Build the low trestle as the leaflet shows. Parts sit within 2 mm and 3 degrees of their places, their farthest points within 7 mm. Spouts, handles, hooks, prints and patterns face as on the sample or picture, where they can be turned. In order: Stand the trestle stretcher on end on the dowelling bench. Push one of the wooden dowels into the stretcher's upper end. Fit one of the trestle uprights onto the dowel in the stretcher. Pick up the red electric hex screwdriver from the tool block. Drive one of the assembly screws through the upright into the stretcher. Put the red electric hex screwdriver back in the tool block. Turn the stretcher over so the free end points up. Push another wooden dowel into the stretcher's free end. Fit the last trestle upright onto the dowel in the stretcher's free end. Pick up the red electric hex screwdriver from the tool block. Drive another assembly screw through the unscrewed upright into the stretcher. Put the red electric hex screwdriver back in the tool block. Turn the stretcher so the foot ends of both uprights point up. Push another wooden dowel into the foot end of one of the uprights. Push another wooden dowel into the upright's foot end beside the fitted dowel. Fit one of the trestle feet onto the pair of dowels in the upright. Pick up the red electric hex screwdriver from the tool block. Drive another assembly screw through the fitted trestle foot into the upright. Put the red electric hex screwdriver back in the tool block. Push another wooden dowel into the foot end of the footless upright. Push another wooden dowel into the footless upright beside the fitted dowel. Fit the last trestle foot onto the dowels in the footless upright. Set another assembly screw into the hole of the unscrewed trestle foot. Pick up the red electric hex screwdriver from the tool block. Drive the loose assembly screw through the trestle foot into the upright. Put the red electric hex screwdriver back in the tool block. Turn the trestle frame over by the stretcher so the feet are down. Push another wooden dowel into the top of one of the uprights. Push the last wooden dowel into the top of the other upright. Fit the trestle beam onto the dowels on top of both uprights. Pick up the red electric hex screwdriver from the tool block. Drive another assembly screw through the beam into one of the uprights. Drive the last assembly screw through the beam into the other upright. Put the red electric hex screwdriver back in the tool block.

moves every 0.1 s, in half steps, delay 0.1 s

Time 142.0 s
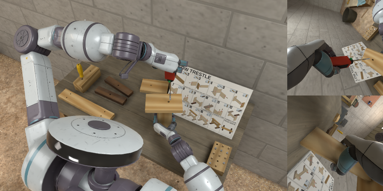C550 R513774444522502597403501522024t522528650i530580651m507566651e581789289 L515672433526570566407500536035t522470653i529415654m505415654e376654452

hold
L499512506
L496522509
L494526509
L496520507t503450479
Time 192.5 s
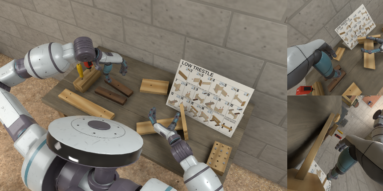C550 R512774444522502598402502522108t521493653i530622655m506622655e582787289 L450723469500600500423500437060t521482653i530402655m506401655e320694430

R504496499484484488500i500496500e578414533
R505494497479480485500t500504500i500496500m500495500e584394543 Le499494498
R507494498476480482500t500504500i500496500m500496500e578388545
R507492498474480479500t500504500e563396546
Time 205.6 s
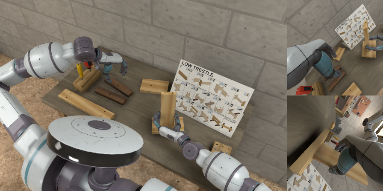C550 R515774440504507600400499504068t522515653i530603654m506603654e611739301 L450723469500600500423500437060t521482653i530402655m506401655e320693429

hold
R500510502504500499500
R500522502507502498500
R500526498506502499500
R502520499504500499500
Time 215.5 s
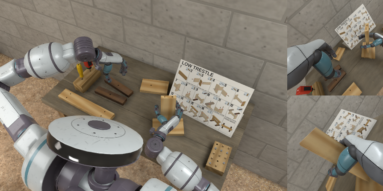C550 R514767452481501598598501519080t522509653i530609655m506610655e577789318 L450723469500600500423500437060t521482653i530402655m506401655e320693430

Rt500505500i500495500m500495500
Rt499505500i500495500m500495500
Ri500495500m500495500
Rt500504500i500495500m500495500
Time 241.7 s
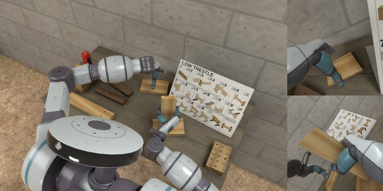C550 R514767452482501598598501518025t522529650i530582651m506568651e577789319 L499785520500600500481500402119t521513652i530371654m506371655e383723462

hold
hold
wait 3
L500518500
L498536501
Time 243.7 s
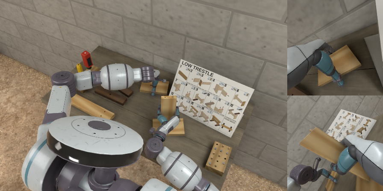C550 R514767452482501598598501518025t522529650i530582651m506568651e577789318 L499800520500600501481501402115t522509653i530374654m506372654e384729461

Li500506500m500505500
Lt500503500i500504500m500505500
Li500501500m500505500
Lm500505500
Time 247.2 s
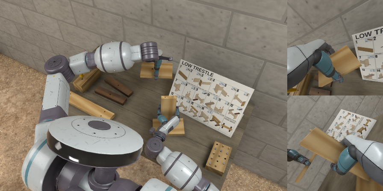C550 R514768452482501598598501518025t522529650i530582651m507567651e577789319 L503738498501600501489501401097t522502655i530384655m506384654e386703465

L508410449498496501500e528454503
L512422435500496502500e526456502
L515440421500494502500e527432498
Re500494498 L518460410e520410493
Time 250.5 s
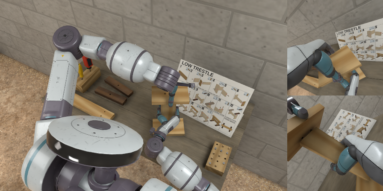C550 R514768452482501598598501518025t522529650i530582651m507568651e576788318 L517728442501600500497500400097t522502655i530384655m506384654e410663459

hold
L500508500
L498516500
L498520500
L498522500
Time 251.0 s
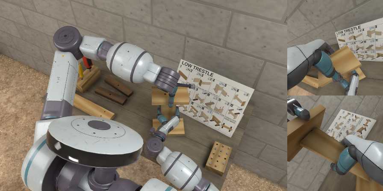C550 R514768452482501598598501518025t522529650i530582651m507568651e576788318 L517730442501600501497501400097t522502655i530384655m506384654e411664460

L498526500
L498528500
L498528500t502445496i499536498m500519499
hold
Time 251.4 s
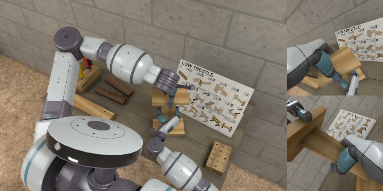C550 R514768452482501598598501518025t522529650i530582651m507568651e577788318 L517731442502600502497502400097t522502655i530384655m506384654e411665460

hold
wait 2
L498516500
L498510500e498498500
L498502500
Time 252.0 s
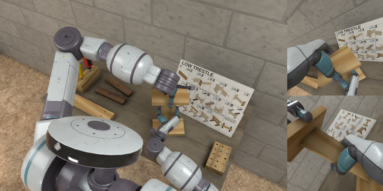C550 R514768452482501598598501518025t522529650i530582651m507568651e576788318 L517731442501600502497502400097t522501655i530384655m506384654e411664460

L498498500t501459500i500528500m500515499
Lt500486502i500509501m500505500
Lt500501500i500499500m500500501
Lm500499500
hold
Lt500499500i499500500m500500499
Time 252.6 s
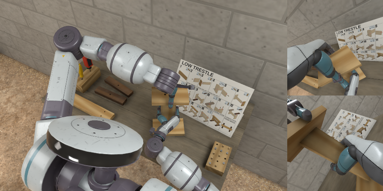C550 R514768452482501598598501518025t522529650i530582651m507568651e576788318 L517730442501600500497501400102t522504654i530381655m506381654e411664459

Lt500501500i500498500m500498500
Lt500506499i500493500m500492500
Lt499509497i500492499m500490500
Lt499507498i500495500m500494500
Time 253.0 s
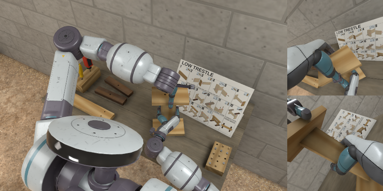C550 R514768452482501598598501518025t522529650i530582651m507568651e577788318 L517730442501600500497500400112t522508654i530375655m506376654e411664459

Lt500503499
Lt500499500
Lt500498501
hold
hold
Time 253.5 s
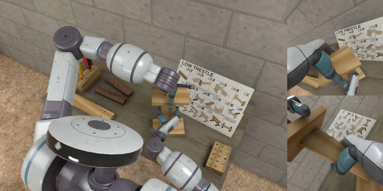C550 R514768452482501598598501518025t522529650i530582651m507568651e577788318 L517730442501600500497500400119t521511652i530373654m506372654e411664459

L500478500
L498458501t500496501i500503500m500502500
L483444510501508502500t500493500i500506500m500505500
L466446523502516507500t500490500i500508500m500509500e447478491
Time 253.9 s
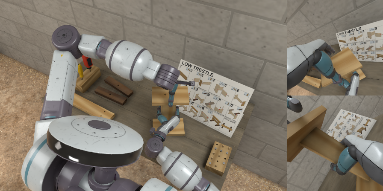C550 R514768452482501598598501518025t522529650i530582651m507568651e577788318 L516723443500600500494500400111t521507653i530377655m506374654e408661459

L446468536504524509500t500490500i500509500m500510500e419492495
L434496544504532509500t500490500i500510500m500511500e404514498
L429510547504534509500t500489500i500510500m500511500e396528498
L429510549505534512500t500489500i500510500m500511500e395528493
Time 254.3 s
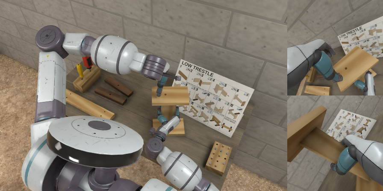C550 R514768452482501598598501518025t522529650i530582651m507568651e577789318 L502720452493600504473502404085t522494653i530389655m506388654e388662458

L429510547505534512500t500489500i500511500m500511500e398530488
L432508545505534512500t500490500i500511500m500510500e397530484
L430510545505534512500t500497500i500505500m500505500e400532478
L429510547506534510500t500498500i500504500m500505500e399538474
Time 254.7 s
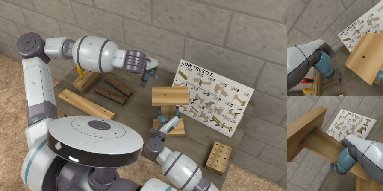C550 R514768452482501598598501518025t522529650i530582651m507568651e577789318 L487722462486598511448502414061t522483653i530402655m506400654e366669454

L429508547506534510500t500498500i500503500m500501500e400540470
L427508546508534510500t501481498i500514499m500507499e406540465
L427510546508536508500t500499500i501500500m500501500e409544460
L427510546508536508500t500503500i500497500e410544456
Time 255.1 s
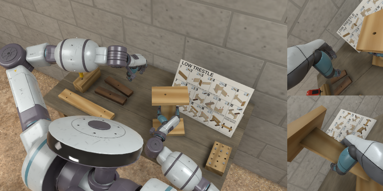C550 R514768452482501598598501518025t522529650i530582651m507568651e577789318 L471724473484596521427502431045t522473653i530410654m506405654e345678447

L427510546509534506500e417540451
L427510546511534507500
L427510546511534507500i500499500
L428510544511534505500
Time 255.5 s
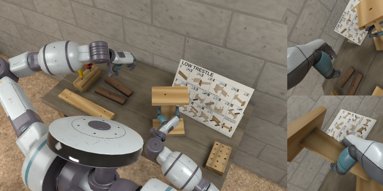C550 R514768452482501598598501518025t522529650i530582651m507568651e577789318 L455726483485594532412502453056t522480653i530404654m506403654e328687436

L427510546511534505500
L425510546511534505500
L425510546511534505500
L425510546512534503500
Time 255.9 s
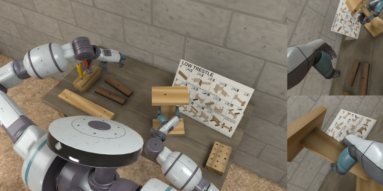C550 R514768452482501598598501518025t522529650i530582651m507568651e577789318 L439728494492590543403502477057t522480653i530404654m506403654e315696424

L425510548512534503500
L425510548512534503500
L425512548512534501500
L425510548513534499500
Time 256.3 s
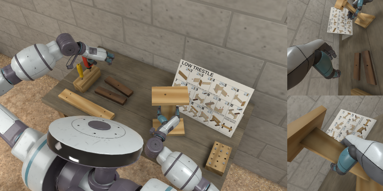C550 R514768452482501598598501518025t522529650i530582651m507568651e577789318 L421730506506585552400503507057t522481653i530403654m506403654e307701414

L423510547513534499500
Rm500490496 L422510549513536499500
L424512550513536499500
L424512550513534497500
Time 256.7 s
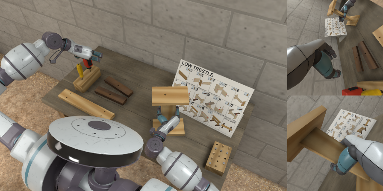C550 R514768452482501598598501518025t522529650i530582651m507567651e577789318 L405732516523580556406503534057t522481653i530403654m506403654e304703410

L425512548513534497500
L425512548511534496500
L426512550511534498500
L430514551513532499500
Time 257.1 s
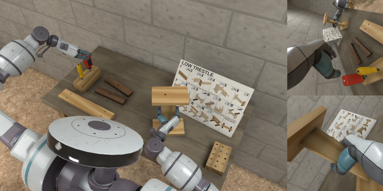C550 R514768452482501598598501518025t522529650i530582651m507567651e577789318 L391734526538574555416503554057t522481653i530403654m506403654e306703413

L451532552511526498500
Re500498500 L476548550506520499500e534484545
L499550537e528484538
L510538525503504503500
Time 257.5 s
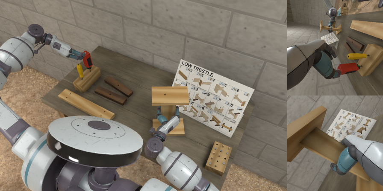C550 R514768452482501598598501518025t522529650i530582651m507567651e577789318 L385743536548571552426501567057t522481653i530403654m506403654e312700421

L508524510
hold
hold
L500500500
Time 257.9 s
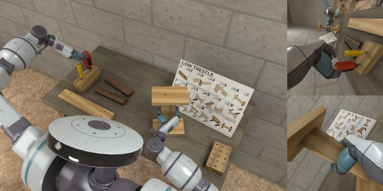C550 R514768452482501598598501518025t522529650i530582651m507567651e577789318 L386745537547571553426500567057t522481653i530403654m506403654e314700423

hold
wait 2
L507512506
L514526512
L518536519498498500500
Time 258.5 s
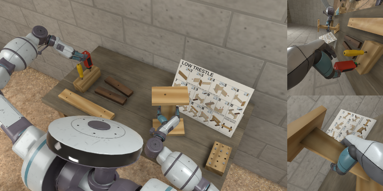C550 R514768452482501598598501518025t522529650i530582651m507567651e577789318 L387747538547571553426500567057t522481653i530403654m506403654e315700424

L519540523
L520540521
L520534519
L515526516
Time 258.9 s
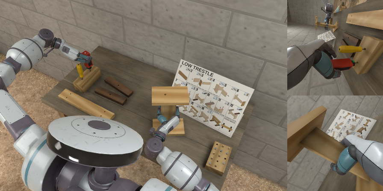C550 R514768452482501598598501518025t522529650i530582651m507567651e577789318 L392756543547571553425501566057t522481653i530403654m506403654e319700429

L511522513
L506512508
hold
hold
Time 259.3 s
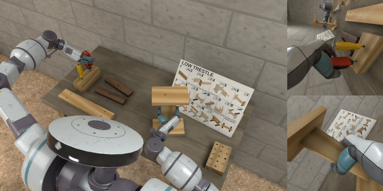C550 R514768452482501598598501518025t522529650i530582651m507567651e577789318 L393759545547571553425500566057t522481653i530403654m506403654e321700431

Lt500498500i500501500m500502500
Lt500495500i500505500m500505500
hold
Lt500496500i500505500m500505500
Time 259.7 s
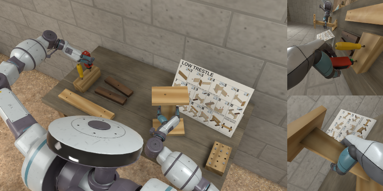C550 R514768452482501598598501518025t522529650i530582651m507567651e577789318 L393758544547571553425500566049t522477653i530407654m506407654e321700431

Lt500496500i500504500m500505500
Li500504500m500505500
Lt500497500i500504500m500505500
Lt500496500i500504500m500505500
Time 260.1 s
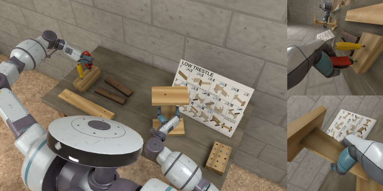C550 R514768452482501598598501518025t522529650i530582651m507567651e577789318 L393758544547571553425500566041t522474653i530412654m506413654e321700431

Lt500501500i500504500m500499500
Li500504500
Lt501481496i500510498m500507498
Lt503460488i500522493m500514496
Lt506448479i500531488m501518494
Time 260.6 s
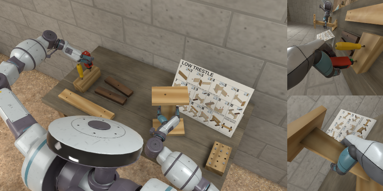C550 R514768452482501598598501518025t522529650i530582651m507567651e577789318 L393758544547571553425500566036t522472653i530416655m506415654e321700431

Li500532487m501518493
Lt506449479i499533487m501519493
hold
Lt505449478
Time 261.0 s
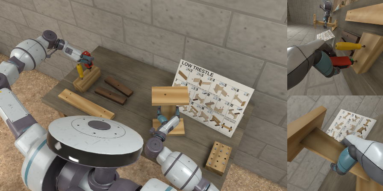C550 R514768452482501598598501518025t522529650i530582651m507567651e577789318 L393758544547571553425500566035t522471653i530416654m506415654e321700431

L500498500
L500480500
L500458500
L500438500e495484497
L500424498e495482495
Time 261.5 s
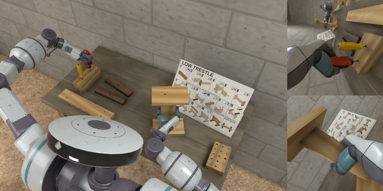C550 R514768452482501598598501518025t522529650i530582651m507567651e577788318 L393751545547571553425500566035t522471653i530416654m506415654e321699431

L504414499e500482498
L515414497e502484499
L550430498500496500500e507482504
L585454498500494500500e514484512
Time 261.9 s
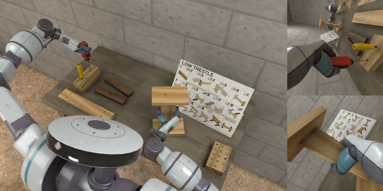C550 R514768452482501598598501518025t522529650i530582651m507567651e577789318 L396735544547571553425500566035t522471653i530416654m506415654e321695431

L604466496502494500500e520484519
L606474495502494500500e522486520
L604474494500494498500e527480523
L604472494500494498500
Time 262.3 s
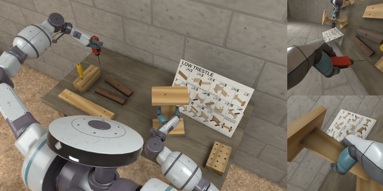C550 R514768452482501598598501518025t522529650i530582651m507567651e577789318 L421728544543571556421500562035t522471653i530416654m506415654e327691435

L605472492500494498500
L606476486500494498500
L604478480500494498500e532478522
L604480471500494498500e529474517
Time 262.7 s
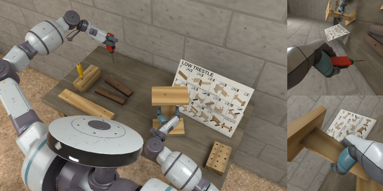C550 R514768452482501598598501518025t522529650i530582651m507567651e577789318 L441724542541571557419500558035t522471653i530416654m506415654e334687441

L602482463502494500500e527474515
L599486456502494500500e527476515
L595488449500494498500e524476512
L590490443500494498500e522474509
